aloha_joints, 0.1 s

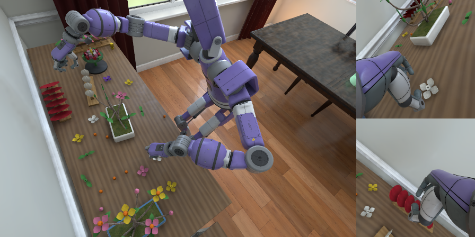R joints 124 37 -69 61 75 -71 8, 711 -234 294, 5 1 -100, 96 26 5, 9, tips 17 30 106, 17 65 108, 6 43 74, -10 40 66. L joints 85 77 -73 123 64 -42 14, 453 229 58, 2 -1 -100, -80 60 -2, 26, tips 16 -18 107, 16 -75 108, 7 -43 74, -10 -40 66. Torso joints 361. Base. Camera 594 555 923, -32 -46 -83, -90 43 11
[1.482, 1.343, -1.270, 2.148, 1.124, -0.727, 0.250, 0.27, 0.016, -0.018, 0.107, 0.016, -0.075, 0.108, 0.007, -0.043, 0.074, -0.010, -0.040, 0.066, 2.158, 0.640, -1.199, 1.064, 1.307, -1.241, 0.137, 0.10, 0.017, 0.030, 0.106, 0.017, 0.065, 0.108, 0.006, 0.043, 0.074, -0.010, 0.040, 0.066, 0.361, 0.000, 0.000, 0.000]

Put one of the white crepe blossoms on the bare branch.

[1.436, 1.343, -1.282, 2.135, 1.037, -0.691, 0.319, 0.27, 0.016, -0.018, 0.107, 0.017, -0.075, 0.108, 0.007, -0.043, 0.074, -0.010, -0.040, 0.066, 2.158, 0.640, -1.199, 1.065, 1.306, -1.241, 0.138, 0.10, 0.017, 0.030, 0.106, 0.017, 0.064, 0.108, 0.006, 0.043, 0.074, -0.010, 0.040, 0.065, 0.362, 0.000, 0.000, 0.000]
